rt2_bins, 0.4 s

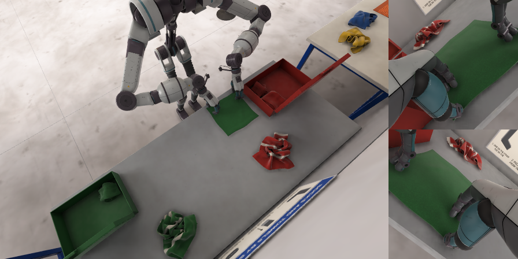R 550 -91 842, 1 0 -100, 99 14 1, 40, tips 21 27 154, 30 87 155, 6 88 154. L 565 116 843, 3 0 -100, -96 27 -3, 40, tips 21 -26 153, 30 -87 155, 6 -87 155. Base. Camera 1087 -549 1988, -38 20 -90, 59 80 -7

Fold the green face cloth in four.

0 132 129 128 128 128 128 204 129 132 127 128 122 127 128 123 128 132 127 128 128 128 128 201 129 125 128 128 133 128 128 133 128 128 128 128
